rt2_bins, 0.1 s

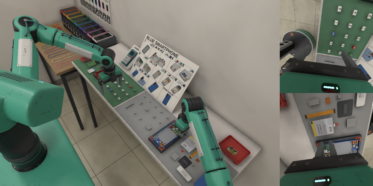R 615 -63 54, 1 2 -100, -100 -1 -1, 18. L 486 387 86, 0 0 -100, 100 2 0, 110. Base. Camera 138 -329 839, 43 55 -71, 80 -61 1

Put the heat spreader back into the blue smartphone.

0 126 116 128 127 128 128 212 128 128 128 128 128 128 0 128 128 128
